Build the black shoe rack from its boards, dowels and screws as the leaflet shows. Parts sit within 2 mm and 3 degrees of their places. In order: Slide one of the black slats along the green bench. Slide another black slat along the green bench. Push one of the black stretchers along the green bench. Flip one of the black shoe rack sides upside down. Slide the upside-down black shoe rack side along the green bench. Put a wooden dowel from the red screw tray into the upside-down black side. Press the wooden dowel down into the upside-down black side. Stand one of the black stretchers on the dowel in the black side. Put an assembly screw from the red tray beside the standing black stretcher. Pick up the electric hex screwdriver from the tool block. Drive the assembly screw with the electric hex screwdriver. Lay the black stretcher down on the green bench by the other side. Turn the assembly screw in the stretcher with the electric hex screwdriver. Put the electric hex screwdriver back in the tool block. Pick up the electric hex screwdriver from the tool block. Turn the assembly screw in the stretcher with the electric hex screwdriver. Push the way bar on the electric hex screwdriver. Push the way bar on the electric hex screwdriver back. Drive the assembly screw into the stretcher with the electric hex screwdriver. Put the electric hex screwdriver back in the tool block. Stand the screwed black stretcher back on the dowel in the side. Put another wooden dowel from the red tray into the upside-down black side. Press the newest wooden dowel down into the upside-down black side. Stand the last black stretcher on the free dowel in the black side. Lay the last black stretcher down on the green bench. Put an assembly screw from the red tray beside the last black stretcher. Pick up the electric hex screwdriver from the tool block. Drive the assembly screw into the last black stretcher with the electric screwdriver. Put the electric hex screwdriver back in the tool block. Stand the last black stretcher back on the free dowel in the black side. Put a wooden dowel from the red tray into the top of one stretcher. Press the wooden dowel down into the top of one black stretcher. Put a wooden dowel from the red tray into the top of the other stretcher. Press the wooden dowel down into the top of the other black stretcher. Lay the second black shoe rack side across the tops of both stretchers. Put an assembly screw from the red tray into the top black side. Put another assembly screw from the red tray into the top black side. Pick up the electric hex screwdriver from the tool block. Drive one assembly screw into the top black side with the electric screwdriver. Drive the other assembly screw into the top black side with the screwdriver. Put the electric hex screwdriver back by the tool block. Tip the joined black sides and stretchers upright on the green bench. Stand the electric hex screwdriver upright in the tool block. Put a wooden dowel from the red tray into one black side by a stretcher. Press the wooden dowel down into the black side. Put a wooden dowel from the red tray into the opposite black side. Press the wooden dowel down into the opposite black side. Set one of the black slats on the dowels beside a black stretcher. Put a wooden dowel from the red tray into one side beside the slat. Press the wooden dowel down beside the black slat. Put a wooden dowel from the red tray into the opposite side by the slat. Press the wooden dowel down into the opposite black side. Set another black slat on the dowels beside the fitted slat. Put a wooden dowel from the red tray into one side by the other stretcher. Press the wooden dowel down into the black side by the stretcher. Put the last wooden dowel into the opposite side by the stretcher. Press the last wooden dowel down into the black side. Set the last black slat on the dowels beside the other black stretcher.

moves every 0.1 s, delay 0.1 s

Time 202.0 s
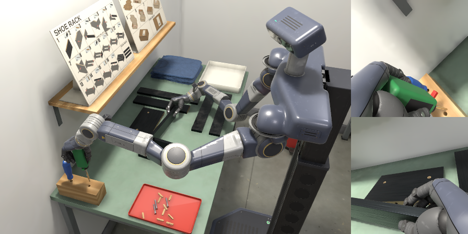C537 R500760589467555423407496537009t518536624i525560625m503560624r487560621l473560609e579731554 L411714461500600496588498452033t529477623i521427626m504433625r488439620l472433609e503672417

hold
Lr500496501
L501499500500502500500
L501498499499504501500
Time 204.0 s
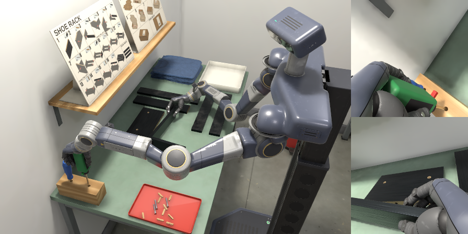C537 R500760589467555423407496537009t518536624i525560625m503560624r487560621l473560609e579731554 L411719459496600492576498436033t529477623i521427626m504433625r488437622l472433609e503675417

Lr500501499
L501499501
Lr500502499
L501500501r500504499
L500504501
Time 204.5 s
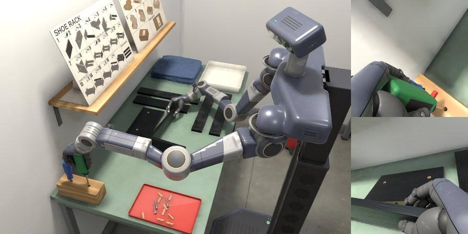C537 R500760589467555423407496537009t518536624i525560625m503560624r487560621l473560609e579731554 L411720459496600492576498435033t529477623i521427626m504433625r488438621l472433609e503676417

L500510501r500501500
L501516501500501500500r500495501
L501519501
L500518501r500498501
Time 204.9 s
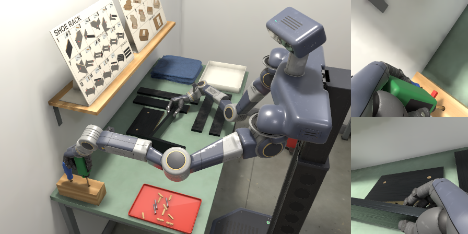C537 R500760589467555423407496537009t518536624i525560625m503560624r487560621l473560609e579731554 L411725459496600492576498435033t529477623i521427626m504433625r488440621l472433609e503678418

L500515501r500505498
L501510501
L501506501r500502499
hold
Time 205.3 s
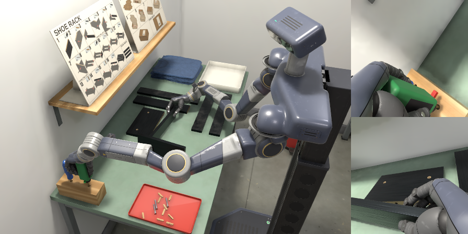C537 R499760589467555423407496537009t518536624i525560625m503560624r487560621l473560609e579731554 L411732460496600492576498435033t529477623i521427626m504433625r488441620l472433609e504682419

hold
hold
hold
L500500501t499462486i499525493m501510496
Lt500487497i499509498m500504498
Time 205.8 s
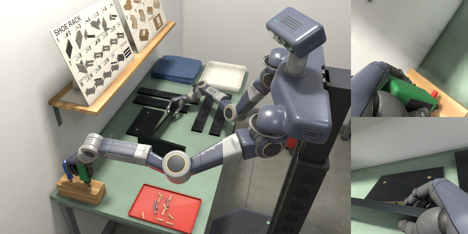C537 R500760589467555423407496537009t518536624i525560625m503560624r487560621l473560609e579731554 L411733459496600492576498435033t529478623i521427626m504433625r488441620l472433609e504682419

L501499501t500501500i500499500m500499500r500499500l500499500
Lt500502500i501498500m500498500r500498500l500497500
Lt500502499i501497500m500497500r500496500l500496500
Lt500503499i500496500m500496500r500495500l500495500
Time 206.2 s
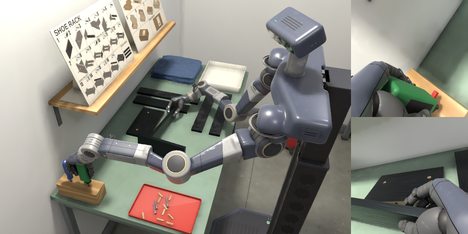C537 R500760589467555423407496537009t518536624i525560625m503560624r487560621l473560609e579731554 L411733459496600492576498435038t529481624i521424626m504431625r488439620l472432609e504682419

Lt493511500i500489499m500489500r500486501l501488500
Lt489515501i500485499m500484500r500480502l500481500
Lt489511501i500491500
Lt493504501i500498500r500487500l500492499
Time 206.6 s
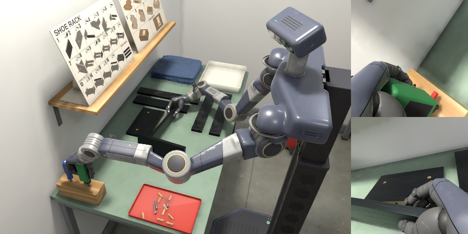C537 R500760589467554423407496537009t518536624i525560625m503560624r487560621l473560609e579731554 L411732460496600492576498435063t521493624i521412625m504417625r488422622l472414610e504682419

Lt496500500m500497500r500493500
hold
Lt498499500i500501500
hold
hold
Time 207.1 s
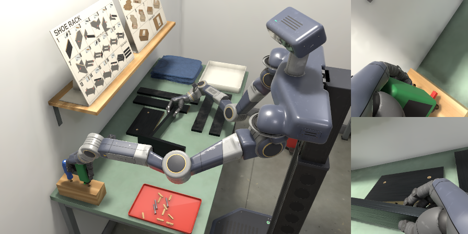C537 R500760589467554423407496537009t518536624i525560625m503560624r487560621l473560609e579731554 L411733460496600492576498435067t516494624i521412625m504413625r488413622l473412610e504682419

hold
L500499501
L500495501
L501490502
L502479502
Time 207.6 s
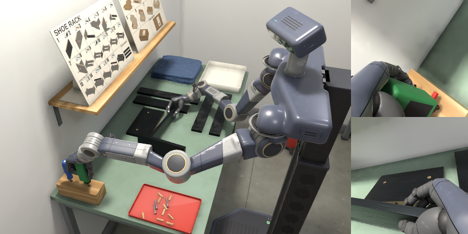C537 R500760589467554423407496537009t518536624i525560625m503560624r487560621l473560609e579731554 L411731460496600492576498435066t515494624i521412625m504413625r488413622l473412610e504682419

L502469503e498483496
L502463503
L502463503
L502471503
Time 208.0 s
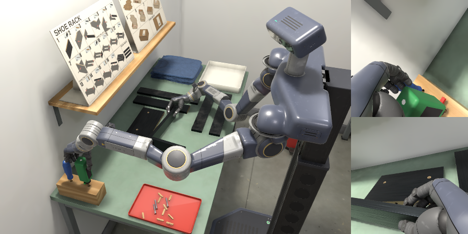C537 R500760589467554423407496537009t518536624i525560625m503560624r487560621l473560609e579731554 L411717461496600492576498435066t515493624i521413625m504413625r488413622l473412610e503676417

L501481503
L500490502
hold
hold
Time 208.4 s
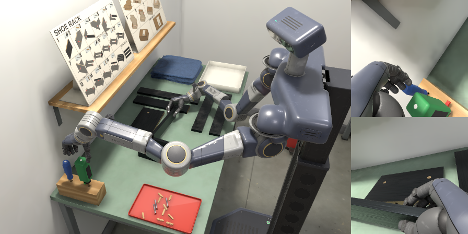C537 R500760589467554423407496537009t518536624i525560625m503560624r487560621l473560609e579731554 L412710461496600492576498435066t515493624i521413625m504413625r488413622l473412610e502671418

hold
L511501496
L524501492
L536501488e517512457
L543501490e521511456
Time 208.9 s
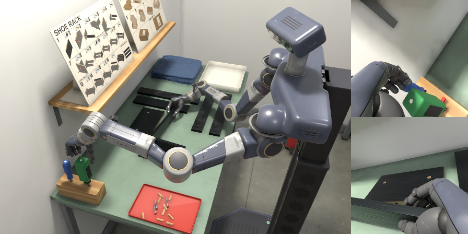C537 R499760589467554423407496537009t518536624i525560625m503560624r487560621l473560609e579731554 L417710460495600492576498435066t515493624i521413625m504413625r488413622l473412610e505674411

L547505502501501499500e519512466
L547509517501502499500
L546509525501502499500
L546510527501503498500
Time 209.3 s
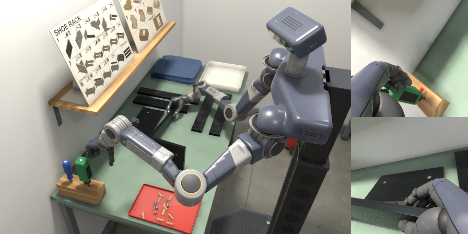C537 R500760589467555423407496537009t518536624i525560625m503560624r487560621l473560609e579731554 L436712460495600493575499434066t515493624i521413625m504413625r488413622l473412610e513679395

L546510527501503498500e507508493
L546510528501502498500
L546510528501502499500
L546510527501503499500
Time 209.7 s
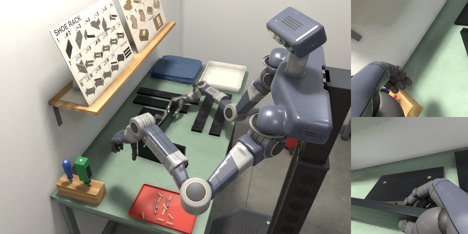C537 R500760589467554423407496537009t518536624i525560625m503560624r487560621l473560609e579731554 L457716472496600495573499431066t515493624i521413625m504413625r488413622l473412610e516684392

L546511527501503498500
L546510527501502498500e499509505
L546510527501502499500e497507507
L546510527501503499500e495508512
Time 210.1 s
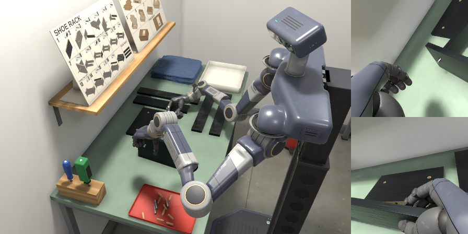C537 R500760589467554423407496537009t518536624i525560625m503560624r487560621l473560609e579731554 L477721483498600497570499429066t515493624i521413625m504413625r488413622l473412610e517689393

L546510527501503499500e494509516
L545510527501502499500e492509519
L541509524501502499500e492509520
L535508520501502499500e493508520
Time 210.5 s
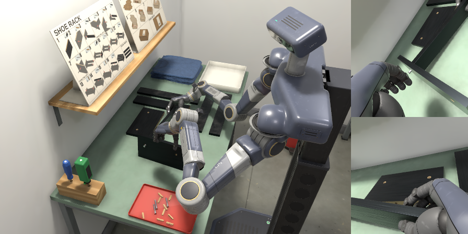C537 R500760589467554423407496537009t518536624i525560625m503560624r487560621l473560609e579731554 L498725495498600499568500426066t515493624i521413625m504413625r488413622l473412610e515692400

L526506515
L516504510501501499500
L508502506
hold
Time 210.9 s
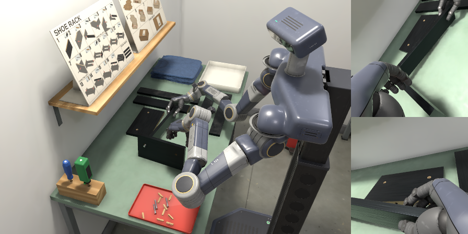C537 R500760589467554423407496537009t518536624i525560625m503560624r487560621l473560609e579731554 L509728502499600500566501425066t515493624i521413625m504413625r488413622l473412610e512695407

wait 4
L499500500
hold
hold
hold
L500500500t505498501i501497500
Lt529483500i502484498m500489501r500495500l500497499
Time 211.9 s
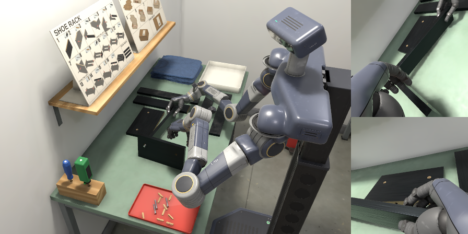C537 R500760589467554423407496537009t518536624i525560625m503560624r487560621l473560609e579731554 L510728502500600500566501425066t515493624i521413625m504413625r488413622l473412610e512696407

Lt551458487i504462487m500468498r499483499l498494498
Lt550435469i504455478m500447486r497465493l493481491
Lt521426455i504466479m501452481r495452479l489469479
Lt490440461m501471483r496463478l490472479
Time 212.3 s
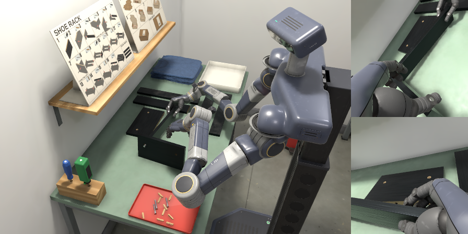C537 R500760589467554423407496537009t518536624i525560625m503560624r487560621l473560609e579731554 L510728502500600500566501425063t566456614i524377615m504380623r487394621l470406607e512696407

Lt483466476i501492492r498480484l493481483
Lt493491493i499500500m500498498l497491490
Lt497506505i493521517m499522514r500507506l499498497
Lt494521513i490555528m499570515r502548522l502520514
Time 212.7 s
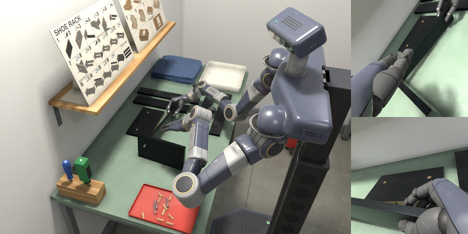C537 R500760589467554423407496537009t518536624i525560625m503560624r487560621l473560609e579731554 L510728502500600500566501425028t560398575i526360600m505351607r483357599l460378586e512696407

Lt482534512i493580522m501598482r505590503l510562515
Lt470543502i498569507m502577455r507589464l516580485
Lt471537494i500541497m502535455r506552447l513559461
Li501514497r503514462l509523461
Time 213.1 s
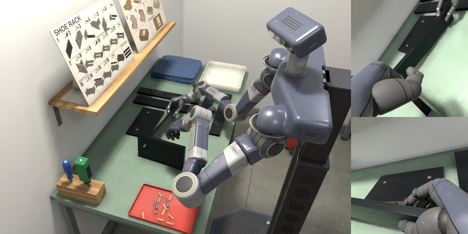C537 R500760589467554423407496537009t518536624i525560625m503560624r487560621l473560609e579731554 L510728502500600500566500425000t543431588i517436628m505450597r488446604l468439600e512696407

Li500503499m501501493l503502482
Lt496503498i501503499l501500494
L500504501t498502499
L500511501t499501498i500501500m500500499
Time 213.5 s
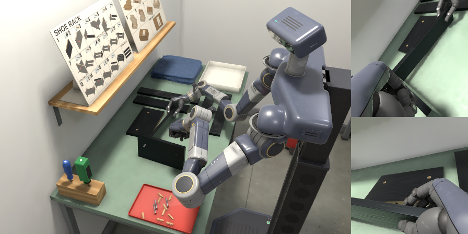C537 R500760589467554423407496537009t518536624i525560625m503560624r487560621l473560609e579731554 L510728502500600500566501425000t524455582i517451625m506456575r490460567l477461561e512696407

L500517500499500500500t499500498
L500520500t499500499
L500518501t499500500
L500511501t499500500
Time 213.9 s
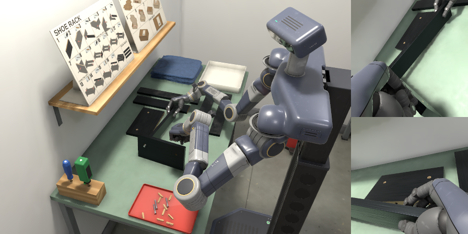C537 R500760589467554423407496537009t518536624i525560625m503560624r487560621l473560609e579731554 L510735502500600499566500425000t522456580i517452625m506456574r491460566l478461560e514699406

L501508500i500499500
hold
hold
Li499499501
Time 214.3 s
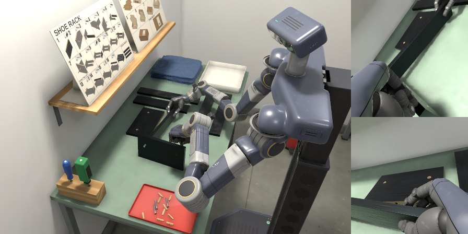C537 R500760589467554423407496537009t518536624i525560625m503560624r487560621l473560609e578731554 L509736503499600501566501425000t521456580i518455623m506456574r491460566l478461560e515700406

Li499498501
hold
hold
R500512495497499492500 Li499497501
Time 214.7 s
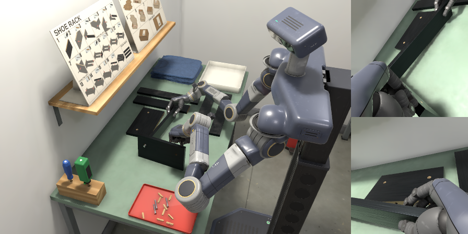C537 R500760589467554423407496537009t518536624i525560625m503560624r487560621l473560609e578731554 L509736503499600501566501425000t521456580i518455623m506456574r491460566l478461560e515700406

R499512495495498488500 Li499496501
R499512495495499487500
R499513495495499487500
R500513495494499486500 Li499495502
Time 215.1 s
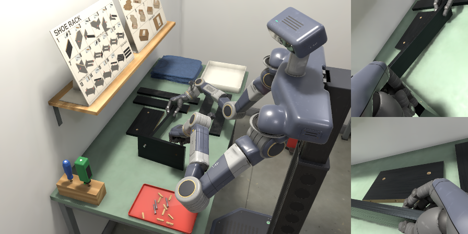C537 R499760589474554420407508536009t516534625i525558624m503560624r487561621l474561609e577729556 L509736503499600501566501425000t521456580i518454623m506456574r491460566l478461560e515700406

R500513495494499486500 Li499494502
R501513495495499490500i495480490r501495498 Li499495502
Li499496501
R502513495
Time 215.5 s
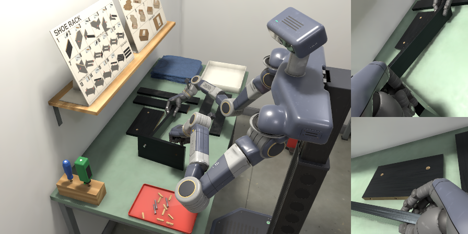C537 R499760589480553418408518534010t515533625i525556624m504560624r488562620l474561609e574727559 L510736503499600501566501425000t521456580i518454624m506456574r491460566l478461560e515700406

Ri494482491r500496499 Li499497501
R502513495497500494500 Li499495502
R501513495496499491500 Li499497501
R500512495494498488500t507552467i491485492 Li500499500
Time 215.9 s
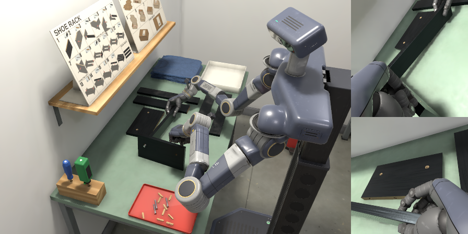C537 R499761590481553417408520534010t516532625i529554623m504561624r488562620l475562609e574727559 L510736503499600501566501425000t521456580i518454624m506456574r491460566l478461560e515700406

R500512495493498487500
R500512495494499487500 Li499498501
R501512495495499489500 Li500499501
hold
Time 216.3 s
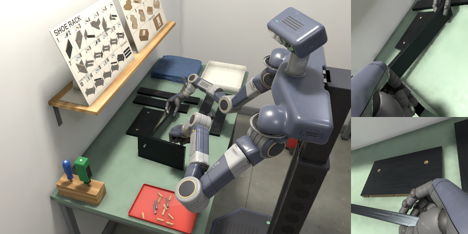C537 R498761589487552415411531533012t514531625i526554622m504562625r488564621l476563609e572724562 L510736503499600501566501425000t521456580i518454624m506456574r491460566l478461560e515700406

Ri494485492r500495499l497495499 Li500501499
Li500499500
R501513496495499493500
R500513496494498490500i493486493l497496500 Li500501500
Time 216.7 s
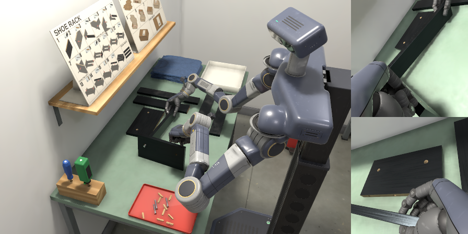C537 R498761589487551415411532533011t514531625i527553622m504562625r488565621l476564609e572724562 L509736503499600501566501425000t521456580i518454623m506456574r491460566l478461560e515700406

R500513496493498487500 Li500501500
R500513496492498485500 Li500503499
R500514496492497484500i499483491l496496500 Li500500499
hold
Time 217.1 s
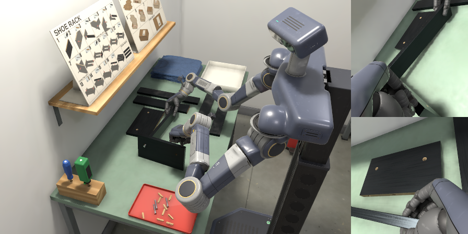C537 R498761589491549413414540532014t511530624i520555622m504563625r488567621l477566609e570722565 L510736503499600501566502425000t521456580i518454624m506456574r491460566l478461560e515700406

R502513496494496489500 Li500501499
hold
Li500500501
Li500503499
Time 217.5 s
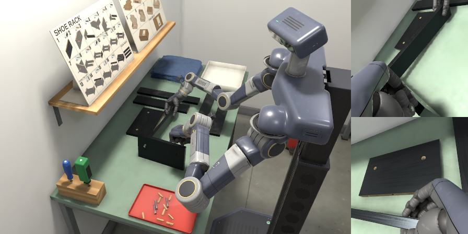C537 R497761590491548413415542532014t511530624i520554622m504564625r488568622l477567609e570721565 L510736503499600501566501425000t521456580i518456623m506456574r491460566l478461560e515700406

R502513495493495488500
R501514495492495485500 L500507499i501503498
R501514495492495483500
R503514495491494483500r500493498l495494499 Li500501500
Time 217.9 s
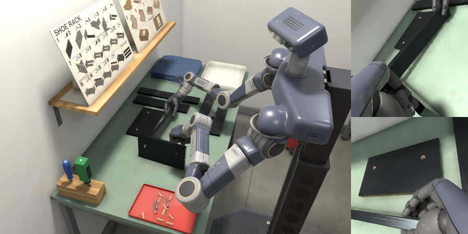C537 R497761590493547412417546531014t510530624i521554622m504564626r488569622l478568609e569720566 L510736503499600501566501425000t521456580i519460621m506456574r491460566l478461560e515700406

Li500500501
Rt513555469r499492498l494495500
R504512496i499484492r499493498l493496500 Li500499500
R504512496496494489500 Li499497501
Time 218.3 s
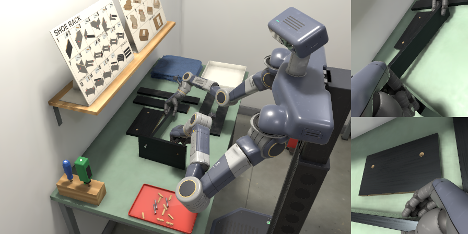C537 R497761589495544410419550530015t510529623i521554622m504565626r489570622l480569608e568717569 L510736503499600501566501425000t521457581i519462621m506456574r491460566l478461560e515700406

hold
Rr499493498l493497501 Li499496502
Li499495503
R503509496495493488500 L498508499i498494503
R503506496495493486500 L498509499i499495502
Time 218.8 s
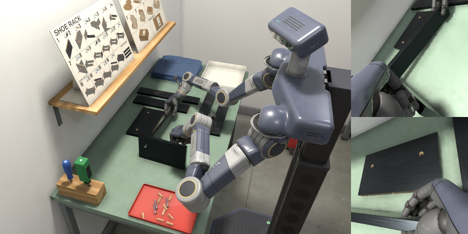C537 R497762589495544410419551530015t510530623i522554622m505566626r489571621l480570608e568717569 L511736503499600500566501425000t521456580i519463620m506456574r491460566l478461560e515700406

R503504496494493486500t513554470r499494499 L497510500i498492503
R503501497494493487500i498483492r499494499l492496501 L496512500i498490503e501500498
R503501497495493488500 Li497489504
Li497487504
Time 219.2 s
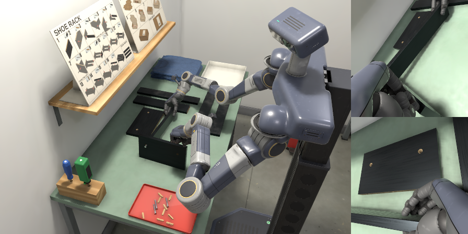C537 R497761589497542409423556529016t507531622i522555622m505569627r490575621l481573608e567716570 L511736503499600501566501425000t521458581i519463620m506456574r491460566l478461560e515700406

Rm500476491r498494499l492496501 Li497486505
Li496484505
R502501498 Li496483506
R499499499496492490500 Lt500499500i496481506
R495496500496492489500 Li496480506
R492493501 L497512500t500499500
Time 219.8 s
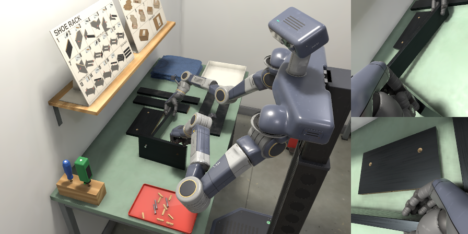C537 R497761589498541409424558528017t506531622i521556623m505570627r490575621l481575608e566715571 L511736503500600501566501424000t521458581i519463620m506456574r491460566l478461560e515700406

R491490503497492491500 Li495478507
R492489505t516553472i499481491r497495500l491495501 Li495478506
R494489506499493493500 Lt500498499i495477506
R495504502500500499500 L494503502500500499500i495476506 B500500500
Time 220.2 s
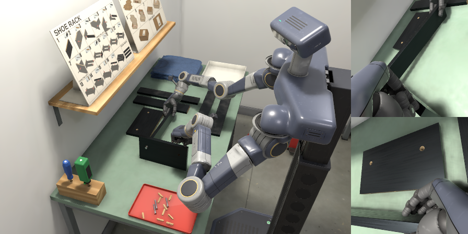C537 R496761588500538408426562525018t505530621i521556622m506570627r492575621l482575608e564710574 L512736503499600501565501424000t521458581i519462621m506456574r491460566l478461560e515700406

R495504502 Li495475507
Rr496496499 Li496481504
R497502506497494494500t517553472r497496499l490496502
hold
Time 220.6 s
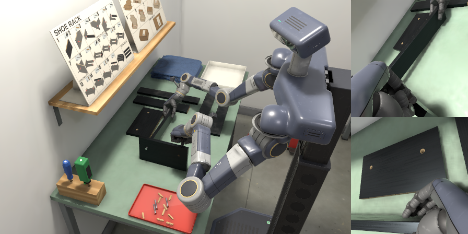C537 R494762586494541409425558531014t504530621i520553622m505566627r491572621l481573608e567717568 L511736503500600502565501424000t521456580i516448626m506456574r491460566l478461560e515700406

hold
R499502504497496497500 Li497490501
R501501504499497501500
R502501503500497505500r498494499l492496501 Li498494501
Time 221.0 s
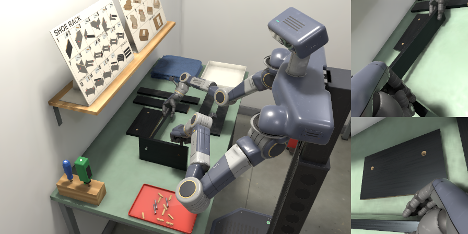C537 R494761587494542409423556531013t505532621i519554622m505567627r490573621l481574608e566717568 L511736503500600502565502424000t521456580i516445626m506456574r491460566l478461560e515700405

R503500501500498507500 Li498492501
R503499501501500509500i501481490r499493499l495496500 Li498493501
R502498501502500511500 Li498494501
R502497501503501512500t515548471i501478489r500493499l497496500 Li498495501
